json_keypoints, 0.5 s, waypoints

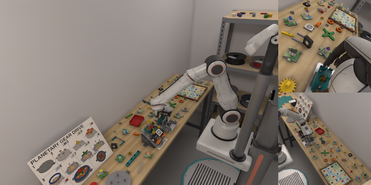R 516 107 62, 17 1 -98, 1 -100 -1, 44, tips 21 22 177, 21 111 178, 9 64 89, -14 61 79, -31 59 72. Base. Camera -60 1024 1004, 54 -65 -54, -80 -60 -8
{"arm": {"points": [495.0, 105.9, 179.9, 515.7, 138.6, 61.9, 516.0, 74.7, 61.6], "thumb": [20.7, 22.3, 177.0], "index": [21.4, 111.2, 178.1], "middle": [8.8, 63.7, 89.0], "ring": [-14.2, 60.8, 79.3], "little": [-31.1, 59.5, 71.9]}, "base": [0.0, 0.0, 0.000]}

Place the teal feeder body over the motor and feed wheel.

{"arm": {"points": [495.1, 105.9, 178.9, 515.8, 140.4, 60.9, 516.1, 72.9, 60.5], "thumb": [20.6, 19.4, 176.9], "index": [21.5, 114.0, 177.9], "middle": [8.8, 63.7, 88.9], "ring": [-14.4, 61.2, 78.8], "little": [-30.4, 59.1, 72.3]}, "base": [-0.1, 0.0, 0.000]}
